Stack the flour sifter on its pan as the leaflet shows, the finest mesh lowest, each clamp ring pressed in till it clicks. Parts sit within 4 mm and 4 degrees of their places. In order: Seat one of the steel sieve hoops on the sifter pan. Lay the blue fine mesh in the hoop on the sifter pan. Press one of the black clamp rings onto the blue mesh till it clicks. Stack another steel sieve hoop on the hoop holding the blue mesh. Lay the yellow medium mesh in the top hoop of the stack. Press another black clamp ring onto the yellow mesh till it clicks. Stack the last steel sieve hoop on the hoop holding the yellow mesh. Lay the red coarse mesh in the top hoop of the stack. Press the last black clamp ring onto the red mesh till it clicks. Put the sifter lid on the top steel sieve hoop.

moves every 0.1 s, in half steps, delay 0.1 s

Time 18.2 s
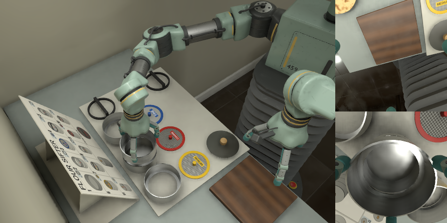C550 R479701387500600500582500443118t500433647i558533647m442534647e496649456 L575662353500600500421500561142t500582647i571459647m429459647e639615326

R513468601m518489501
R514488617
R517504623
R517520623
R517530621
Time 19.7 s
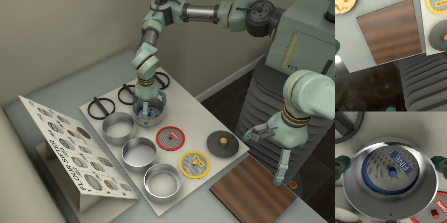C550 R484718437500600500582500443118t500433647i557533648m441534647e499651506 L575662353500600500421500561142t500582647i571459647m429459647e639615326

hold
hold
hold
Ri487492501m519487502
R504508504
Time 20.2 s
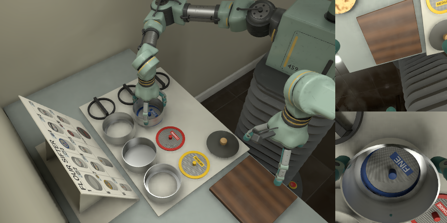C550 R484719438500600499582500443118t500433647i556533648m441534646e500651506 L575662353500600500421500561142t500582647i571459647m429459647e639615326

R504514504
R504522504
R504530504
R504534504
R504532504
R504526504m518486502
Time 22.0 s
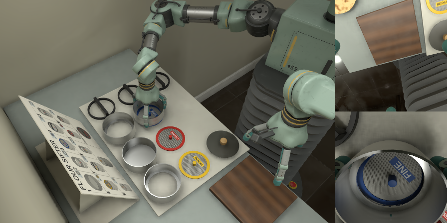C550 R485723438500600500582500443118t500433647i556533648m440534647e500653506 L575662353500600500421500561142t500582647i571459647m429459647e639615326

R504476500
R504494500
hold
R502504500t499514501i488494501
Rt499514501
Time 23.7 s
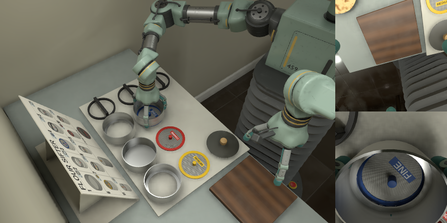C550 R485724438500600499582500443118t500433647i557533648m440535647e500653506 L576662353500600500421500561142t500582647i571459647m429459647e639615326

Rt498514501m518485502
Rt498514501
Rt498514501
Rt499514501
Rt499514501
Rt499514501
Rt499514501
R504502502t499514501
R504496502t499514501
Rt499514501
R504494502t499514501i489495501
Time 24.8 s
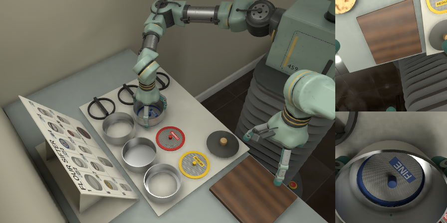C550 R485724438500600499582500443118t500434647i557533647m440534646e500653506 L575662353500600500421500561142t500582647i571459647m429459647e639615326

R504486502t499514501m518484502
R504476502t499514501
R502464502t499514501
R502460500t499514501
R502474500t499514501
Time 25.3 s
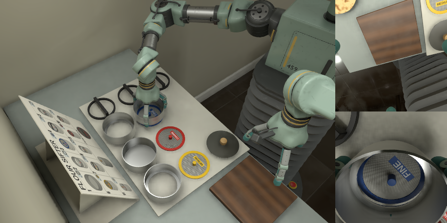C550 R485722438500600500582500443118t500434647i557534647m440534647e500653506 L575662353500600500421500561142t500582647i571459647m429459647e639615326

R504494500t499514501
Rt499514501
Rt499514501
R502500500t499514501
Rt499514501
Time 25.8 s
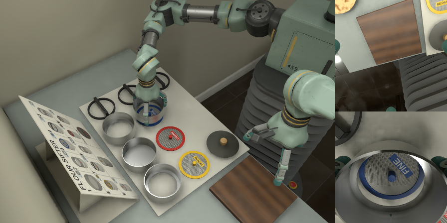C550 R485720438500600500582500443118t500434647i557534647m440534647e500652506 L575662353500600500421500561142t500582647i571459647m429459647e639615326

Rt499514501
Rt498514501
R504498502t498514501
R504504502t498514501
R504512502t498514501
R502520500t498514501
R502524500t498514501
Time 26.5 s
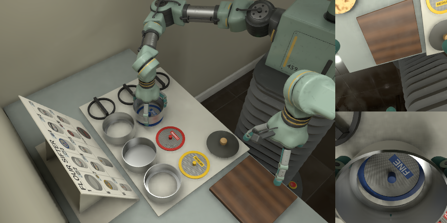C550 R485721438500600500582500443118t500434647i557534647m440534647e500652506 L575662353500600500421500561142t500582647i571459647m429459647e639615326

R502520500t498514501m519485502
R502514500t498514501
R504508502t498514501
Rt498514501
Rt498514501
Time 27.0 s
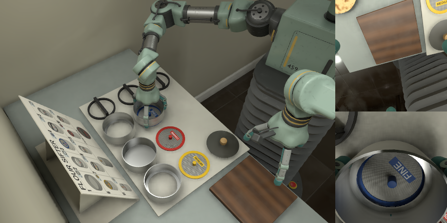C550 R485724438500600499582500443118t500434647i557534647m440534647e500654506 L576662353500600500421500561142t500582647i571459647m429459647e639615326

Rt498514501
Rt498514501
Rt499514501
Rt499514501
Rt499514501
Rt498514501
R504500502t498514501
R504496502t498514501
Rt498514501
R502494502t498514501
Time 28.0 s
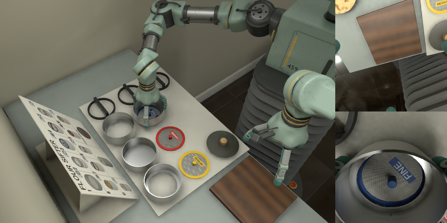C550 R485724438500600500582500443118t500434647i557534647m440534647e500654506 L575662353500600500421500561142t500582647i571459647m429459647e639615326

R504486502t498514501
R504474502t498514501
R504464502t498514501
R502460500t498514501
R502476500t498514501
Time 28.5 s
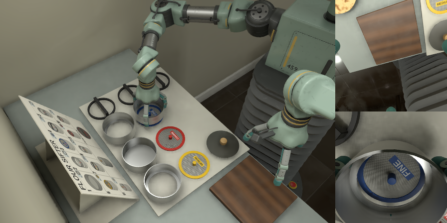C550 R485721438500600500582500443118t500434647i557534647m440534647e500653506 L575662353500600500421500561142t500582647i571459647m429459647e639615326

R502492500t498514501
R504504500t498514501
Rt498514501
Rt498514501
Rt498514501
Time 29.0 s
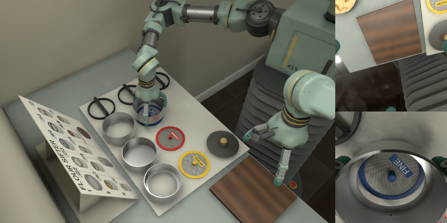C550 R485720438500600500582500443118t500434647i557534647m440534647e500652506 L575662353500600500421500561142t500582647i571459647m429459647e639615326

Rt498514501
Rt498514501
Rt498514501
R502504502t498514501
R502512502t498514501
R502520502t498514501
R504524500t498514501
R504520500t498514501
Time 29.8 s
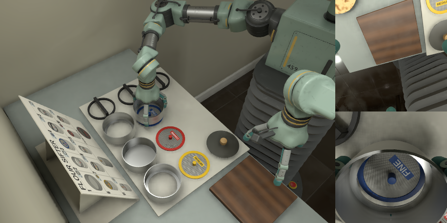C550 R485722438500600500582500443118t500434647i557534647m440534647e500653506 L575662353500600500421500561142t500582647i571459647m429459647e639615326

R502514500t498514501
R502508502t498514501
Rt498514501
Rt498514501
Rt498514501
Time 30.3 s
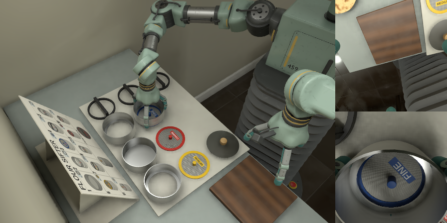C550 R485724438500600499582500443118t500434647i557534647m440534647e500654506 L576662353500600500421500561142t500582647i571459647m429459647e639615326

Rt498514501
Rt498514501m520485501
Rt498514501
Rt498514501m519486502
R502504502t498514501
R504500502t498514501
R504496502t498514501
Rt498514501
R502494502t498514501
R504484502t498514501
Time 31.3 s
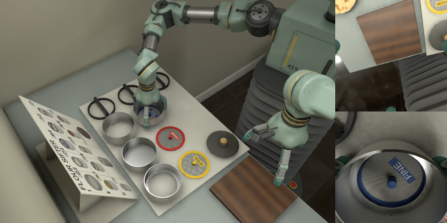C550 R485724438500600500582500443118t500434647i557534647m441534647e500654506 L575662353500600500421500561142t500582647i571459647m429459647e639615326

R504474502t498514501
R502462500t498514501
R502460500t498514501
R502474500t498514501
R504492500t498514501i488494502
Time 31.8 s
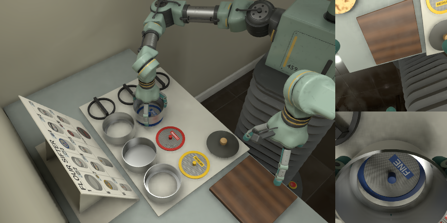C550 R485720438500600500582500443118t500434647i557534647m441534647e500652506 L575662353500600500421500561142t500582647i571459647m429459647e639615326

R504504500t498514501
Rt498514501
Rt498514501
Rt498514501
Rt498514501
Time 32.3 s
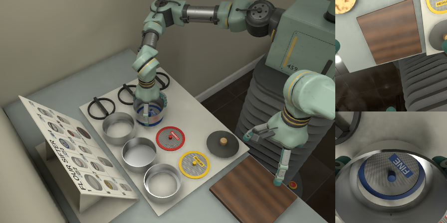C550 R485720438500600500582500443118t500434647i557534648m441534647e500652506 L575662353500600500421500561142t500582647i571459647m429459647e639615326

Rt498514501
Rt498514501
R502504502t498514501
R502512502t498514501
R502520502t498514501
R504524502t498514501
R504520502t498514501
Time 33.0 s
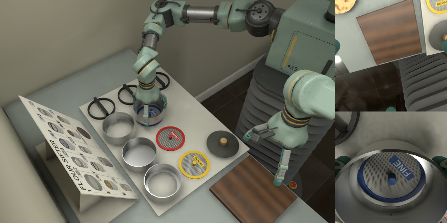C550 R485723438500600500582500443118t500434647i557534648m441534647e500653506 L575662353500600500421500561142t500582647i571459647m429459647e639615326

R504514500t498514501
R502506500t498514501
Rt498514501m520486501
Rt498514501
Rt498514501
Rt498514501m518486502
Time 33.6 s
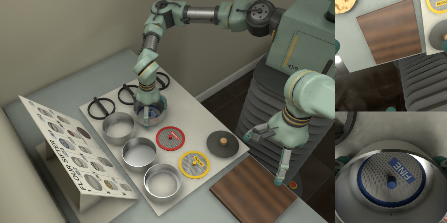C550 R485724438500600500582500443118t500434647i558534647m441534647e500654506 L576662353500600500421500561142t500582647i571459647m429459647e639615326

Rt498514501
Rt498514501
Rt498514501
Rt498514501
R502500502t498514501
R502496502t499514501
Rt499514501
R504494500t498514501
R504484502t499514501
R504474502t499514501
R502462502t498514501
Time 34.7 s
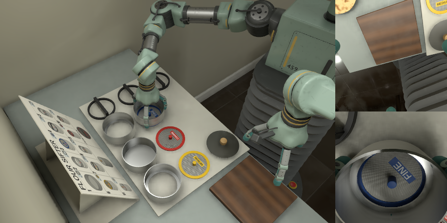C550 R485724438500600500582500443118t500434647i558534648m441534647e500654506 L575662353500600500421500561142t500582647i571459647m429459647e639615326

R502460500t499514501
R504474500t499514501
R504494500t499514501
Rt499514501
R502504500t499514501
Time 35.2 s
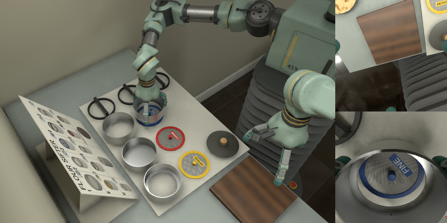C550 R485719438500600500582500443118t500434647i558534648m441534647e500652506 L575662353500600500421500561142t500582647i571459647m429459647e640615326

Rt499514501
Rt499514501
Rt499514501
Rt499514501
Rt499514501
R504504500t499514501
R504512500t499514501
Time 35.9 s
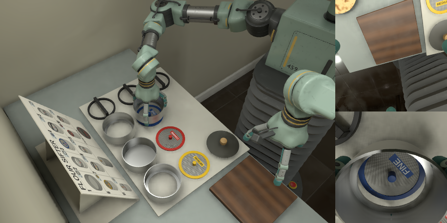C550 R485720438500600500582500443118t500434647i558534648m441534647e500653506 L575662353500600500421500561142t500582647i571459647m429459647e639615326

R504522502t499514501
R502524502t499514501
R502520502t499514501
R502514500t499514501
Rt499514501m519486501
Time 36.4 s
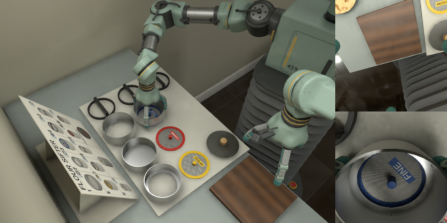C550 R485724438500600500582500443118t500434647i558534648m441534647e500654506 L575662353500600500421500561142t500582647i571459647m429459647e639615326

Rt499514501
Rt499514501
Rt499514501m518486502
Rt499514501
Rt499514501
Rt499514501
Rt499514501
Rt499514501
R504500502t499514501
R504496502t499514501
Rt499514501i488495501
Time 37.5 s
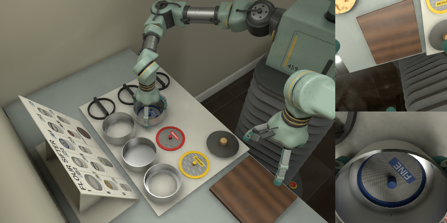C550 R485724437500600500582500443118t500434647i558534647m441534647e500654506 L576662353500600500421500561142t500582647i571459647m429459647e639615326

R504494502t499514501
R504484502t499514501
R504474502t499514501
R502464500t499514501
R502460500t499514501
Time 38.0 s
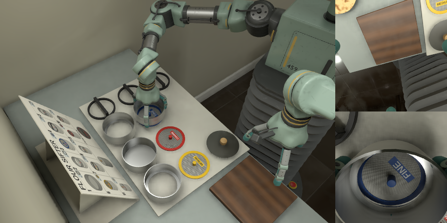C550 R485723438500600500582500443118t500434647i558534647m441534647e500654506 L575662353500600500421500561142t500582647i571459647m429459647e639615326

R502474500t499514501
R502492500t499514501
R502502500t499514501
Rt499514501
Rt499514501
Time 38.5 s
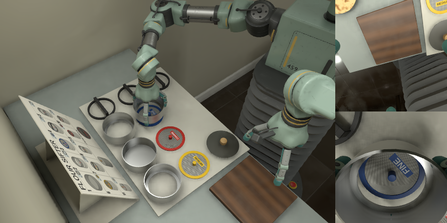C550 R484720438500600500582500443118t500434647i558534647m441534647e500653506 L575662353500600500421500561142t500582647i571459647m429459647e640615326

R504498502t499514501
Rt499514501
Rt499514501
R504494500t499514501
R502482500t499514501
R502466500t499514501
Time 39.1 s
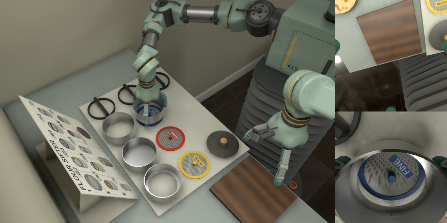C550 R485720438500600500582500443118t500434647i558534647m441534647e500653506 L575662353500600500421500561142t500582647i571459647m429459647e639615326

R501438494t499514501
R500414482t499514501
R498404456t499514501
R496408426t499514501
R493424398t499514501
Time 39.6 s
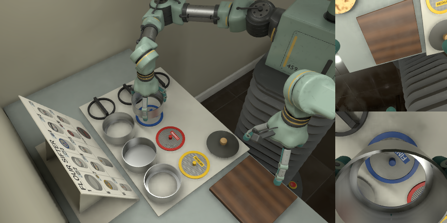C550 R484708434500600500582500443118t500434647i558534647m441534647e499650504 L575662353500600500421500561142t500582647i571459647m429459647e639615326

R489442378t499514501
R488460369t499514501
R488476365t499514501
R488492363t499514501
R490504364t499514501
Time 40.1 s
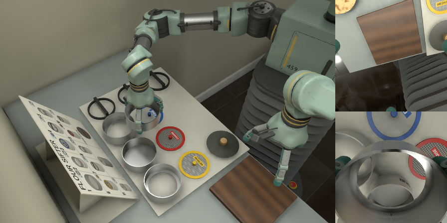C550 R481699410501600500582500443118t500434647i558534647m441534647e494649482 L575662353500600500421500561142t500582647i571459647m429459647e639615326

R491516376t499514501
R493526394t499514501
R495530424t499514501
R498528454t499514501i488494501
R500518478t499514501
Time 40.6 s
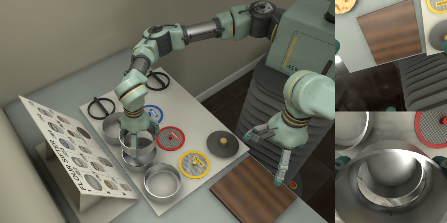C550 R479703389501600501582500443118t500434647i558534647m441534647e495651458 L575662353500600500421500561142t500582647i571459647m429459647e639615326

Rt499514501
Rt499514501
Rt499514501
Rt499514501
Rt499514501
R504498502t499514501
R504508500t499514501
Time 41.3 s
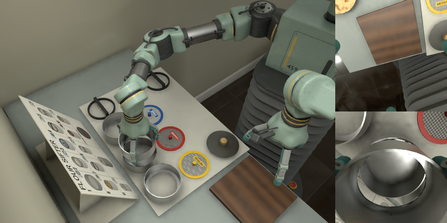C550 R478706387500600500582500443118t500434647i558534647m441534647e496652455 L575662353500600500421500561142t500582647i571459647m429459647e639615326

R504520500t499514501
R504530500t499514501
R504534502t499514501
R504530502t499514501
R504524502t499514501
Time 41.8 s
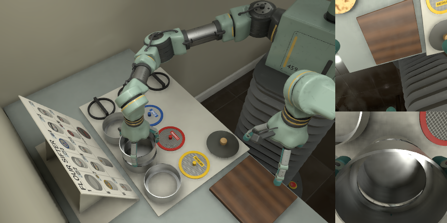C550 R478711387500600500582500443118t500434647i558534647m441534647e497655455 L575662353500600500421500561142t500582647i571459647m429459647e639615326

R504518502t499514501
R504514500t499514501
Rt499514501
Rt499514501m518487501
Rt499514501
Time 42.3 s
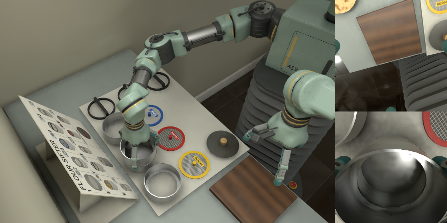C550 R478714387500600500582500443118t500434647i558534647m441534647e497658455 L575662353500600500421500561142t500582647i571459647m429459647e639615326

R504498502t499514501m519486501
Rt499514501
Rt499514501
Rt499510501i491495501m514490502
Rt500503501i497498501m505497501
Rt500499500i501500500m499500500
Rt500498500i502501500m498501500
Rt500497500i503502500m497501500
Rt500496500i504502500m497502500
Rt500490500i508504500m492504500
hold
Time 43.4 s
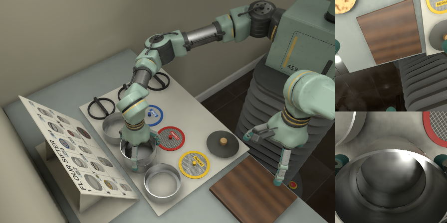C550 R479715387500600500582500443128t500429647i562536647m437537646e497658455 L575662353500600500421500561142t500582647i571459647m429459647e639615326

Rm497502500
Ri502501499
hold
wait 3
R502486502
R502472502
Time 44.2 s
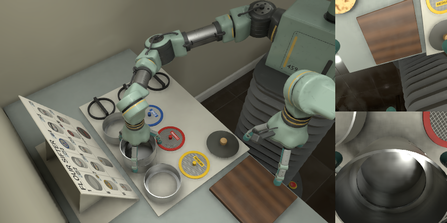C550 R479715387500600500582500443142t500421647i568540646m432539646e497658455 L575662353500600500421500561142t500582647i571459647m429459647e639615326

R502446502
R504424502
R505412506
R505412516t500504500i496497500m504498500
R507424539t500512500i489494500m511494500
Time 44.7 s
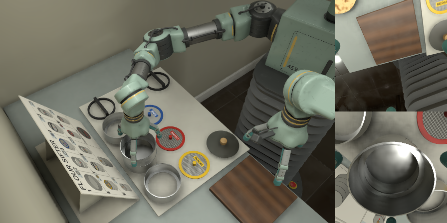C550 R479704387500600500582500443142t500421647i568540646m432539646e496652456 L575662353500600500421500561142t500582647i571459647m429459647e639615326

R512440567t500512500i489494500m510494500
R514462593t500509500i490494500m510494500
R516480613t500505500i490494500m510494500
R517496623t500504499i489494500m510494500
R519510625t500505499i490494500m510494500
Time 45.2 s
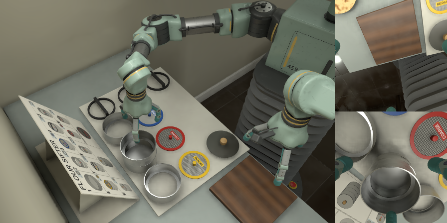C550 R480695402500600500582500443108t500435647i553530647m448530647e494647468 L575662353500600500421500561142t500582647i571459647m429459647e639615326

R519522625t500507500i490494500m510494500
R519532621t500509500i490494500m510494500
R518542617t500509500i490494500m510494500
R518552613t500509500i490494500m510494500
R515564597t500509500i490494500m510494500
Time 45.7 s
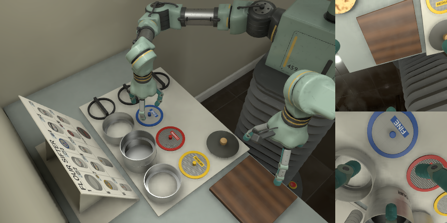C550 R483701425500600500582500443078t500447647i538522647m462522647e495648492 L575662353500600500421500561142t500582647i571459647m429459647e639615326

R513574577t500511500i490494500m511494500
R508578549t500512500i490494500m511494500
R506576528t500512500i490494500m510494500
R505562512t500512500i496497500m505497500
R504546504t500512500i495497500m504498500
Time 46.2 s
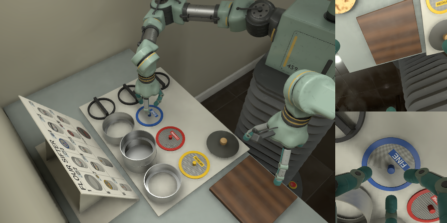C550 R485715438500600500582500443044t500464647i524513647m477513647e499650506 L575662353500600500421500561142t500582647i571459647m429459647e639615326

Rt500504500i498499500
Rt500503499i492496498m508495498
R502502502t500503500i499500500m501499500
Rt500504499i496498498m504498498
Rt500509497i492495496m508496496
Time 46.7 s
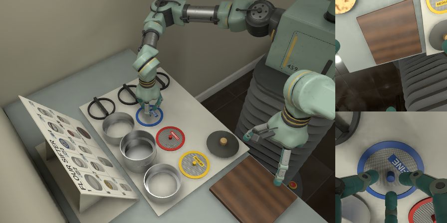C550 R485720438500600500582500443030t500473646i518511646m482510646e500652506 L575662353500600500421500561142t500582647i571459647m429459647e639615326

Rt500501500i501500500m499501500
Rt500503499i497498499m503498499
R502504500t500498502i506504503m493503503
R502512500
R502522500m495503502
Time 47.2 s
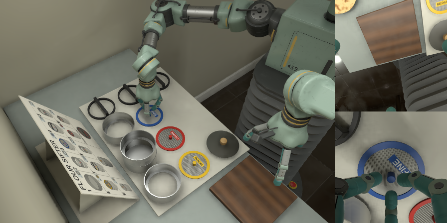C550 R485721438500600500582500443025t500477646i517510645m483510645e500653506 L575662353500600500421500561142t500582647i571459647m429459647e639615326

R502524500t500503501i498498501m503499501
R502522500t500512500i490494500m510494500
R502514500t500512500
R502508500t500503499i496498498m504498498
Rt500506497i492495495m509495495
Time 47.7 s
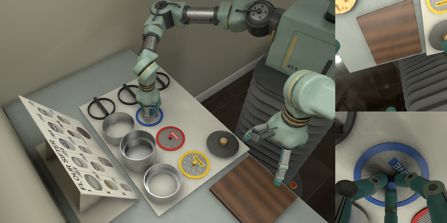C550 R485725438500600500582500443012t500486647i512507647m488507647e500654506 L575662353500600500421500561142t500582647i571459647m429459647e639615326

Rt500510495i486492492m514492492
Rt500513494i484491491m516491491
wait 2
R502482500m515492491
R502464498
R501428488
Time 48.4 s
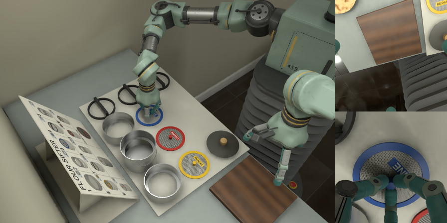C550 R485725438500600500582500443009t500487646i511506646m490506646e500655506 L575662353500600500421500561142t500582647i571459647m429459647e639615326

R500400476
R498382452
R496380430
R494390406
R490402388
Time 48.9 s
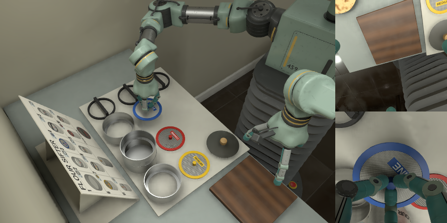C550 R484706430500600500582500443008t500487646i511506646m490506646e498651501 L575662353500600500421500561142t500582647i571459647m429459647e639615326

R489420374
R488436365
R490458358
R489478356
R490504368
